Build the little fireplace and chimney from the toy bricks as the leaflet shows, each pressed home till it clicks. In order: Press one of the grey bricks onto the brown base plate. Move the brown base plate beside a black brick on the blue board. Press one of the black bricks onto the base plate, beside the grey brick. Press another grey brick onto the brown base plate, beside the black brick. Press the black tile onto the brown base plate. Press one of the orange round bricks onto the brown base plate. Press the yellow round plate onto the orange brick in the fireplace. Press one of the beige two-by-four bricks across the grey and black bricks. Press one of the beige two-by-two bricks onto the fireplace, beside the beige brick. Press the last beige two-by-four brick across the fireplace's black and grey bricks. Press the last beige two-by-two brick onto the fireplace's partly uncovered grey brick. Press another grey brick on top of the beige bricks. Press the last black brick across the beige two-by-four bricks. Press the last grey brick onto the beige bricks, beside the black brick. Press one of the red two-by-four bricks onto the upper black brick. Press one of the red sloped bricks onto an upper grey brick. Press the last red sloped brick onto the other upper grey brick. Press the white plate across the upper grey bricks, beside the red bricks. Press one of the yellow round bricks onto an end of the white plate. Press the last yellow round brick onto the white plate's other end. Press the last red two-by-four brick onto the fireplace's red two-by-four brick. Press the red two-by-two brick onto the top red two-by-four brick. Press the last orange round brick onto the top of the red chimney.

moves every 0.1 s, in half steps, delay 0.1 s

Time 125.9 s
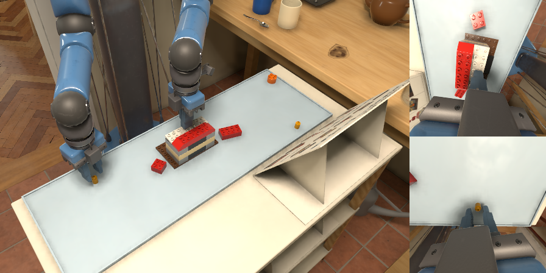C548 R432690391500600500437500423025e416630469 L492678424500600500438500578000e498623504

L500510500
L500512500
L500520500
L500526500
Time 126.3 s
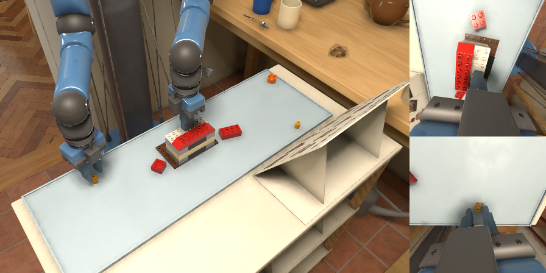C548 R431690391500600500437500423025e416630469 L492679424500600500438500578000e498622503

L500532500
L500528500
hold
hold
R501512494
